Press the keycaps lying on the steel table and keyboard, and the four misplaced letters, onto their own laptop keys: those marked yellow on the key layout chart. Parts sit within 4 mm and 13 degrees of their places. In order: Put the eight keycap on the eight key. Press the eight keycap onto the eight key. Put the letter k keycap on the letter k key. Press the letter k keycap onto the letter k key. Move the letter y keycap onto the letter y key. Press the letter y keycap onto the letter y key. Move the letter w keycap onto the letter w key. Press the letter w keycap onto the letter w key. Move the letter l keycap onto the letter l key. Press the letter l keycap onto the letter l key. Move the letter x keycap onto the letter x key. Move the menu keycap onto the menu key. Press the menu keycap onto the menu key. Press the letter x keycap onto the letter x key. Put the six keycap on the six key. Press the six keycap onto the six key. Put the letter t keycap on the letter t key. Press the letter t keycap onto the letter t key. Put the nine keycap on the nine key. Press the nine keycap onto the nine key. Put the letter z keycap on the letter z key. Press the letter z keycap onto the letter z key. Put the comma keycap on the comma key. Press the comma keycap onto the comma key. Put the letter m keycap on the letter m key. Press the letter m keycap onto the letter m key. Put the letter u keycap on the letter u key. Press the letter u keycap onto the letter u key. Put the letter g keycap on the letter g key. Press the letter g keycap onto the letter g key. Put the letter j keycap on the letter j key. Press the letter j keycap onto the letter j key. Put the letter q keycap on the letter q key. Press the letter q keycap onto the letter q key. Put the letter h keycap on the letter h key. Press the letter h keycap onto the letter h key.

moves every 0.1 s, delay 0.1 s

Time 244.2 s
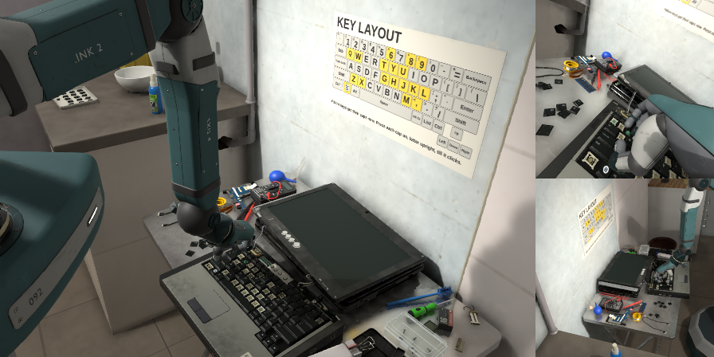C531 R478663442483597518576502565015t517526606i517568608m506543574e464524405

R472500538506497503500
R473499539506498503500
R473500538507498504500
R473500538507498504500
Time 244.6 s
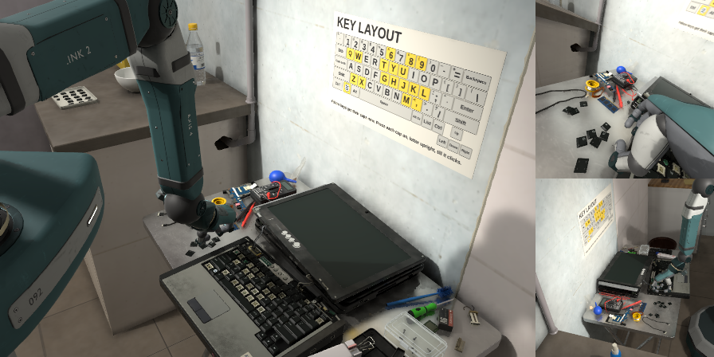C531 R466662459478594526573499569015t517526606i517568608m506543574e454527411

R473502537506498504500
R474509535505498504500
R477515532505499504500
R486511519
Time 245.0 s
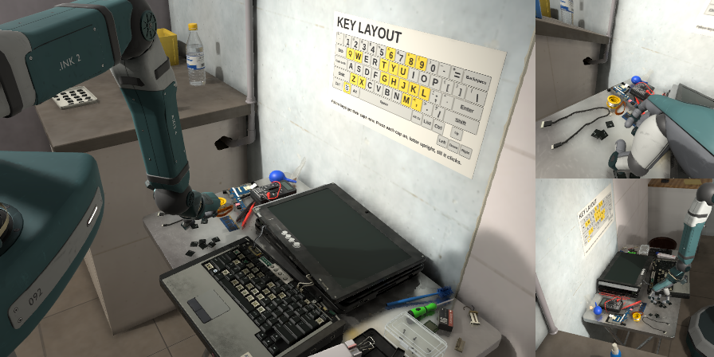C531 R455664475471590533571497570015t517526606i517568608m506543574e446534415

R495503506502500501500
hold
hold
hold
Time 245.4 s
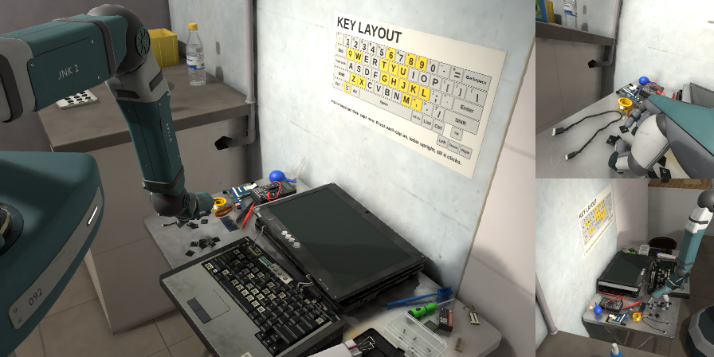C531 R451667480469588536571496570015t517526606i517568608m506543574e443538416

hold
hold
R501500501493497498500t498489502i498512501
R502500502487494497500t497485510i498516510
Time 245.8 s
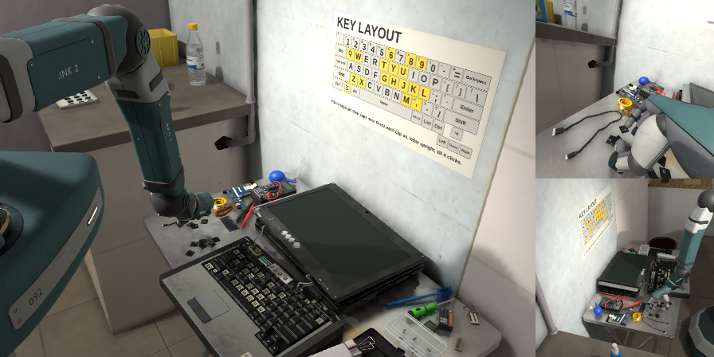C531 R451667480469589534571497571015t517526606i517568608m506543574e443538416

R502499502485493498500t497484511
R501500501485493498500
R501501501486493498500t498496503i500503502
R501503501488494499500t499499501i500502501
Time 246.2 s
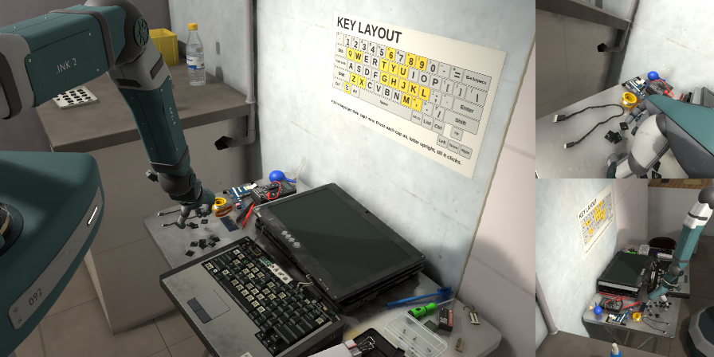C531 R451667480470595511563511577040t514509617i515584618m506543574e443535416

R501505501493496499500t501499501
R501506500t502499500
R500504500
R500501500
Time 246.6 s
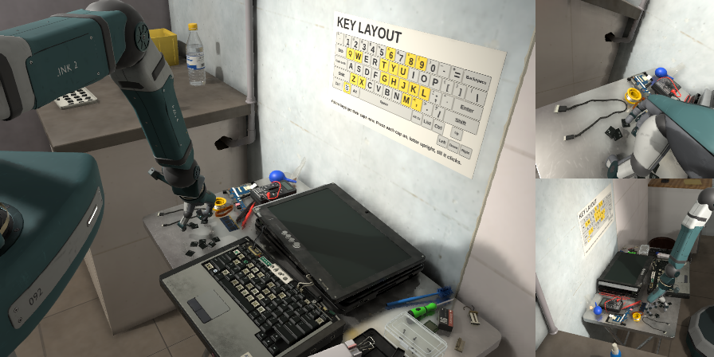C531 R452670480471596501559517579042t515508618i515586619m506543574e443537416

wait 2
R500501498
R500501496
R500501493499501501500
R500501492
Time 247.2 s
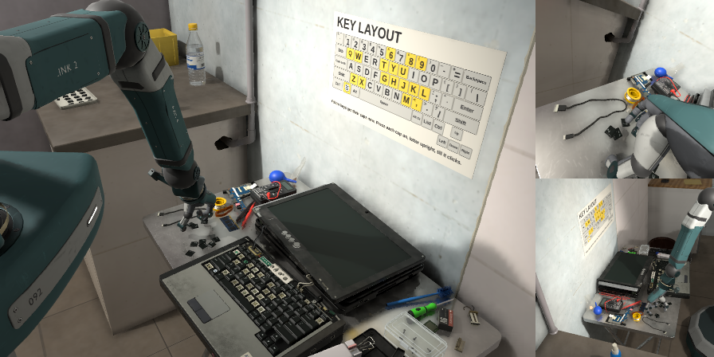C531 R452670480471596502559517579042t515507618i515586619m506543574e443537416

R501501491500501500500
R501501491i500500501
R501500492
R501500492
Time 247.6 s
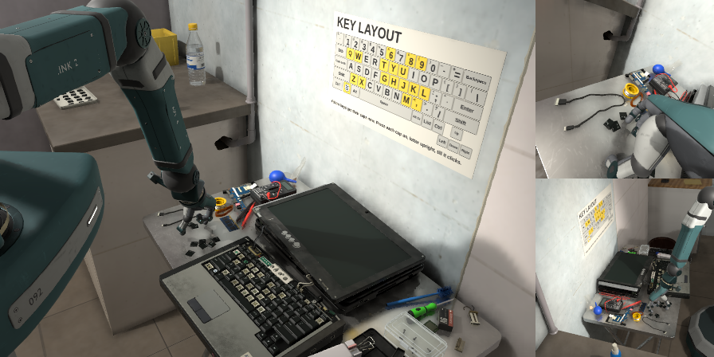C531 R452670476471596502560517578042t515507618i515586619m506543574e444535416

R501500492500501500500
R500500492i500500499
R500499495
hold
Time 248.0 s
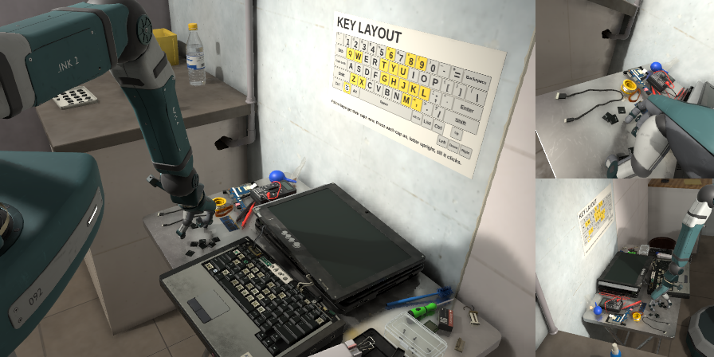C531 R453670473471596502561517578042t515507618i515586619m506543574e444534415

hold
hold
R498497509503506503500
R497495518506511506500
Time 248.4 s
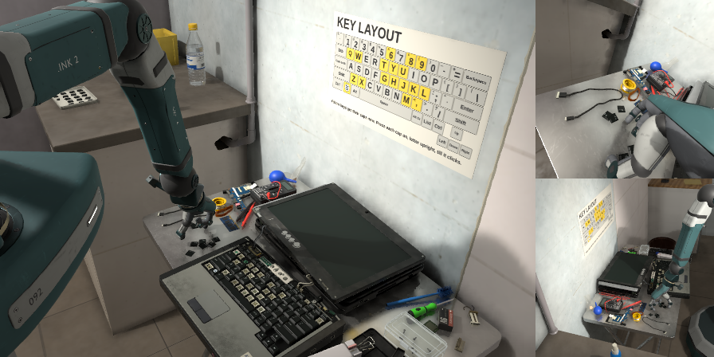C531 R453670473470595503562517577042t515507618i515586619m506543574e445534415

R496495521507513507500
R496495520507513508500
R497499516506510506500
R498503512505507504500
